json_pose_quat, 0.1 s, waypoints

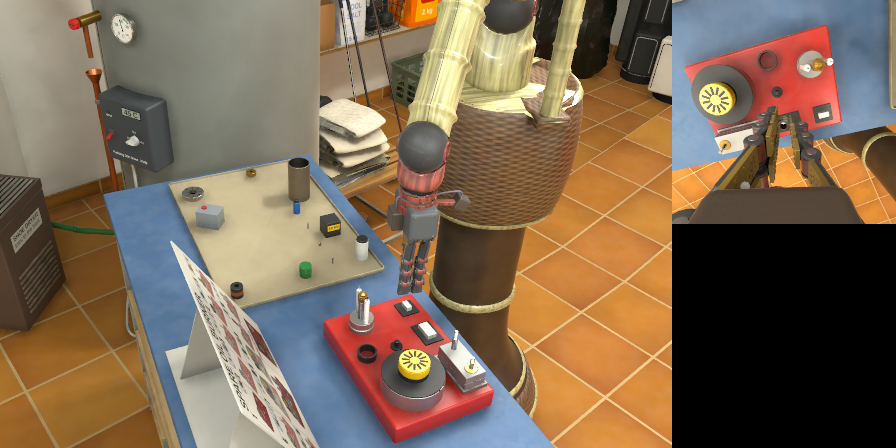R 387 577 199, 0 -1 -100, 7 -100 1, 13. Base. Camera 685 1513 997, -14 -81 -57, -99 15 2
{"arm": {"position": [0.387, 0.577, 0.199], "rotation": [0.003, 0.999, 0.037, 0.002], "gripper": 0.013}, "base": [0.000, 0.000, 0.000]}

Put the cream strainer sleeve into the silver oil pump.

{"arm": {"position": [0.351, 0.621, 0.200], "rotation": [-0.002, 0.999, 0.034, 0.000], "gripper": 0.007}, "base": [0.001, 0.000, 0.000]}
